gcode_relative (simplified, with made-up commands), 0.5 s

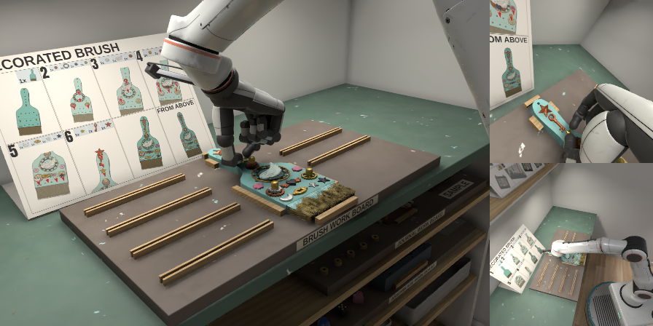R 574 -393 843, 0 -3 -100, -14 -99 3, 2, tips 25 50 155, 25 83 157, 10 64 89, -14 61 79, -31 59 72. Base. Camera 183 320 1205, 44 -80 -41, -89 -46 -4

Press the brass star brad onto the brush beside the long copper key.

G91 G1 X0.0 Y0.3 Z-9.1 A0.0 B0.0 C0.0 S0.0
M100 (thumb) 1.0 3.4 -2.8
M100 (index) 0.0 -4.1 -2.1
M100 (middle) 0.0 0.0 1.1
